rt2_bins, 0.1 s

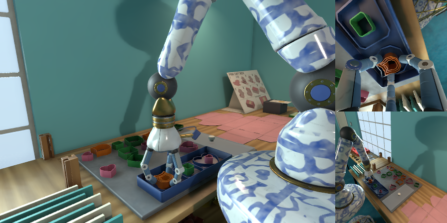R 353 160 41, 0 0 -100, -58 82 0, 45, tips 0 -31 146, 25 15 146, -27 15 147. Base. Camera -85 477 354, 78 -59 -23, -61 -79 -3

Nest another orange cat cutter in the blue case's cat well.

0 128 128 128 128 128 128 169 128 128 128 128 128 128 128 128 128 128 128 128
